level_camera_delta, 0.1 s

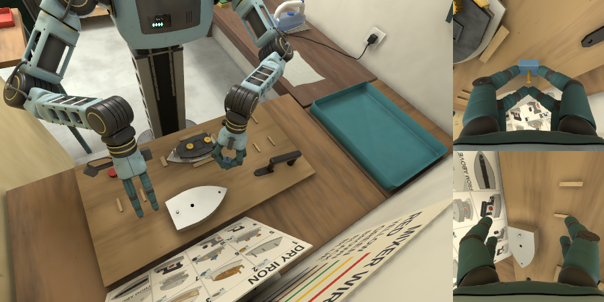R -151 573 224, 19 90 -39, -46 43 78, 112, tips 19 -64 131, 19 64 131, -19 64 131, -19 -64 131. L 77 615 356, -7 95 -30, 97 -1 -25, 24, tips 19 21 130, 19 -20 131, -19 -6 126, -19 6 126. Base. Camera 1507, 11 83 54, 99 -13 0

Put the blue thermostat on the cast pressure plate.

R500500500500500500499t500500500i500500500m500500500r500500500 L452495540499543505485t500487496i500520492m500506498r500494498
